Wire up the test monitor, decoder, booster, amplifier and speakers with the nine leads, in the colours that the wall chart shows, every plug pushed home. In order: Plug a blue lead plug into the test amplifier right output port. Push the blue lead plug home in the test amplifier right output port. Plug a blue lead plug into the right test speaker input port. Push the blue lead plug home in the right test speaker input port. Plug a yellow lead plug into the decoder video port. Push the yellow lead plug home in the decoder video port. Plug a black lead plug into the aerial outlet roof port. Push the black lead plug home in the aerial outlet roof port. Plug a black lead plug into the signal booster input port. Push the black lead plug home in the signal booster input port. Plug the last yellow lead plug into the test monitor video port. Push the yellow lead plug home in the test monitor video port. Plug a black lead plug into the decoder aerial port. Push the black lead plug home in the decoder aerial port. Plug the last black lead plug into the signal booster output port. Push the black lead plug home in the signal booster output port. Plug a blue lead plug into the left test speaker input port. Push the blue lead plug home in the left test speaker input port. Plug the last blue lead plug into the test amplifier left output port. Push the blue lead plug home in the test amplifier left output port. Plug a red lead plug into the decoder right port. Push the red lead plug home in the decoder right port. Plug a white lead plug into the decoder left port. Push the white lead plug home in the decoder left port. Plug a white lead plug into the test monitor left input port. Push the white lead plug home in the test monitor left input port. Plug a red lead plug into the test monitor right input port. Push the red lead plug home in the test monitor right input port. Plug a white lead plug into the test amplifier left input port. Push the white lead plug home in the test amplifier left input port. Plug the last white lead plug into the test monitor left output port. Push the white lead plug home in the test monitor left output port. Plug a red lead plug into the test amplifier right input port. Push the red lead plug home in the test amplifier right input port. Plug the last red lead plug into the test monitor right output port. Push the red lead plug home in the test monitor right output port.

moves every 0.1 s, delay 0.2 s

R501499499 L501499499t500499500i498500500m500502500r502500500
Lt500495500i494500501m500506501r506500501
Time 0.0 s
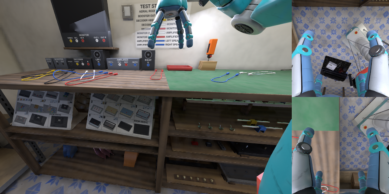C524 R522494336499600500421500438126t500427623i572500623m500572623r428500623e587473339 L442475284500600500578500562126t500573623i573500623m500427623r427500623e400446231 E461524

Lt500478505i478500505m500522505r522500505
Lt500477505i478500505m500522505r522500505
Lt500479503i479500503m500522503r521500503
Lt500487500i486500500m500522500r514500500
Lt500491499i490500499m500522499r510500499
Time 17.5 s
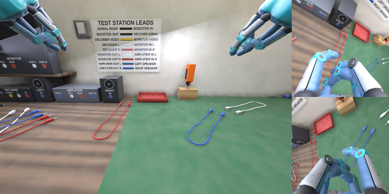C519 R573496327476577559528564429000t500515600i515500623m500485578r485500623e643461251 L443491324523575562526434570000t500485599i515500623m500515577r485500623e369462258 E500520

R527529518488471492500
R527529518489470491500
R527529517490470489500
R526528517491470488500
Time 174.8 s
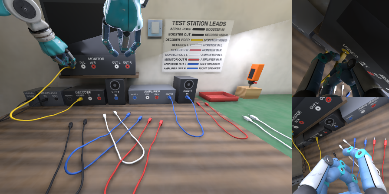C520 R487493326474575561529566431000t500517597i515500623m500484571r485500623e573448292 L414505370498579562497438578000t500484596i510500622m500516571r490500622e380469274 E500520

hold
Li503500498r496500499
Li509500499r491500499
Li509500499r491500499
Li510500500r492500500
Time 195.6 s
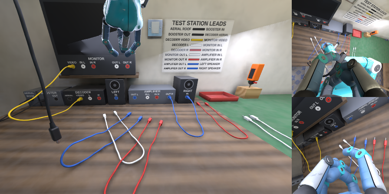C520 R487493326474575561529566431000t500517597i515500623m500484570r485500623e573448292 L475398301534576555540435565000t500483597i510500622m500516570r490500622e411412261 E500520

hold
hold
hold
hold
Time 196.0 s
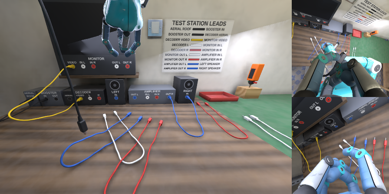C520 R487493326474575561529566431000t500517597i515500623m500484571r485500623e573448292 L475398301534576555540435565000t500483596i510500622m500516570r490500622e411412261 E500520

hold
hold
hold
hold
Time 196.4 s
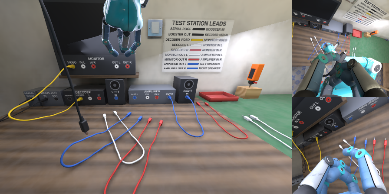C520 R487493326474575561529566431000t500517597i515500623m500484570r485500623e573448292 L475398301534576555540435565000t500483596i510500622m500516570r490500622e411412261 E500520

hold
hold
hold
hold
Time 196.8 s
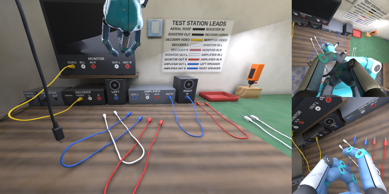C520 R487493326474575561529566431000t500517597i515500623m500484570r485500623e573448292 L475398301534576555540435565000t500483597i510500622m500516570r490500622e411412261 E500520

hold
hold
hold
hold
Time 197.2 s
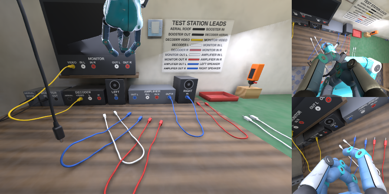C520 R487493326474575561529566431000t500517597i515500623m500484570r485500623e573448292 L475398301534576555540435565000t500483596i510500622m500516570r490500622e411412261 E500520

Rm500499508
hold
hold
hold
